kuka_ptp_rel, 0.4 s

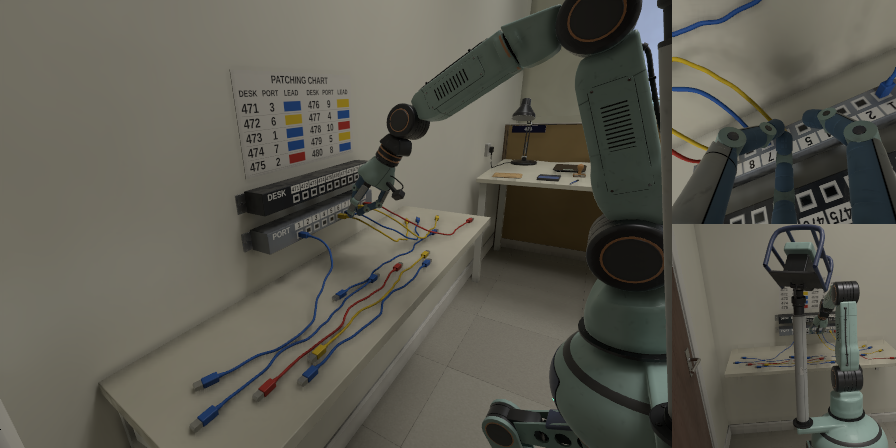R joints 1 -2 111 13 28 -47, 512 20 152, 51 10 -85, 67 58 47, 16, tips 0 -8 146, 26 15 147, -8 5 148. Torso joints 125. Base. Camera 42 728 413, 57 -75 -33, -80 -59 -6

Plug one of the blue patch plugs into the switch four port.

PTP_REL {A1 0.47, A2 0.35, A3 -0.22, A4 11.41, A5 5.68, A6 -24.53}
GRIP(15.3)
SET_middle({middle_x -0.2, middle_y -0.2, middle_z -1.0})
